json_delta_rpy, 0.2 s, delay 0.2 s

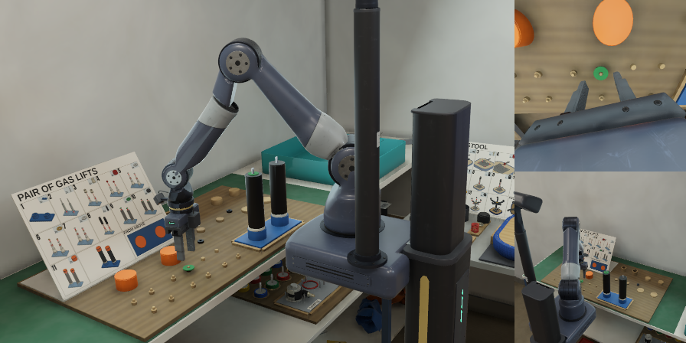R 447 218 893, 0 0 -100, 27 -96 0, 49. Base. Camera -616 1249 1589, 58 -75 -31, -80 -60 -6

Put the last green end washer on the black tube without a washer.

{"arm": {"position": {"x": -0.4, "y": 0.2, "z": -14.5}}}
